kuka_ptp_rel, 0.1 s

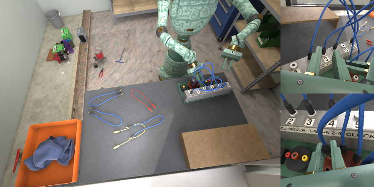R joints 67 12 -73 61 -150 38 16, 693 2 106, 70 44 -56, 53 -84 1, 14. L joints 68 38 -66 91 -158 39 29, 675 127 233, 83 -43 -35, -46 -89 -1, 22. Torso joints 392. Base. Camera 1255 -380 1028, -45 -7 -89, -1 100 -7

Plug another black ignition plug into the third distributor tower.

R: GRIP(0.0)
